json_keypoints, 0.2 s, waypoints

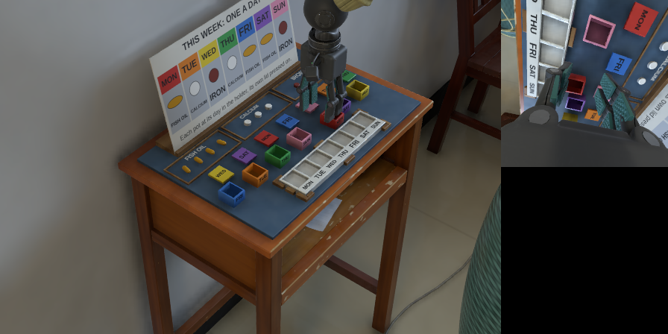R 669 -141 865, 0 0 -100, 100 6 0, 52. Camera -178 977 1929, 51 -55 -66, -74 -68 -1
{"arm": {"points": [668.7, -141.4, 984.5, 632.7, -143.7, 864.5, 704.5, -139.2, 864.5]}}

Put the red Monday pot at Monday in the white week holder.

{"arm": {"points": [662.2, -153.4, 982.3, 626.3, -156.4, 862.3, 698.0, -150.6, 862.2]}}
